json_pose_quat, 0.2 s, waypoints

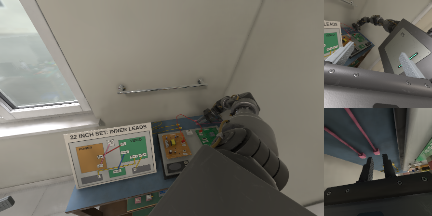R 336 -745 34, 47 46 -75, -70 71 0, 23. L 309 128 435, -26 -96 -7, -90 21 38, 110. Base. Head -46 38. Camera 111 -62 684, 55 -57 -61, -72 -70 0
{"right": {"position": [0.336, -0.745, 0.034], "rotation": [0.327, -0.354, 0.866, 0.131], "gripper": 0.023}, "left": {"position": [0.309, 0.128, 0.435], "rotation": [0.612, 0.550, -0.482, 0.300], "gripper": 0.110}, "base": [0.000, 0.000, 0.000], "head": [-0.798, 0.661]}

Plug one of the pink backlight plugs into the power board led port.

{"right": {"position": [0.341, -0.743, 0.020], "rotation": [0.325, -0.358, 0.865, 0.133]}}
